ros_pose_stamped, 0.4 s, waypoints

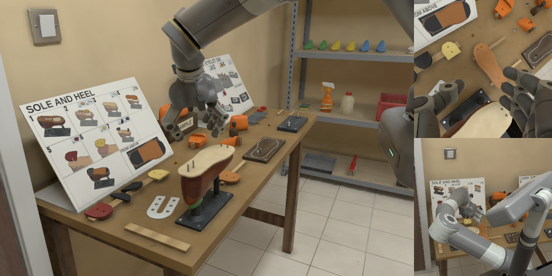R 602 -45 182, 12 -44 -89, -78 -60 19, 66, tips 0 -46 176, 30 43 177, 0 43 177, -30 44 178. Base. Camera 327 727 471, 28 -89 -36, -96 -29 -2
pose: {position: {x: 0.6019, y: -0.0455, z: 0.1821}, orientation: {x: 0.882, y: -0.409, z: 0.148, w: 0.178}}
gripper: {position: 0.0656}
thumb: {thumb_x: 0.0000, thumb_y: -0.0456, thumb_z: 0.1757}
index: {index_x: 0.0303, index_y: 0.0428, index_z: 0.1774}
middle: {middle_x: 0.0000, middle_y: 0.0433, middle_z: 0.1775}
ring: {ring_x: -0.0303, ring_y: 0.0436, ring_z: 0.1776}
base: {forward: 0.0000, left: 0.0000, turn_left: 0.000}

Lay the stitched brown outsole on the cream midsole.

pose: {position: {x: 0.6142, y: -0.0893, z: 0.1423}, orientation: {x: 0.954, y: -0.210, z: 0.174, w: 0.126}}
gripper: {position: 0.0654}
index: {index_x: 0.0303, index_y: 0.0431, index_z: 0.1774}
middle: {middle_x: 0.0000, middle_y: 0.0426, middle_z: 0.1775}
ring: {ring_x: -0.0303, ring_y: 0.0435, ring_z: 0.1776}
base: {forward: 0.0002, left: 0.0000, turn_left: 0.000}
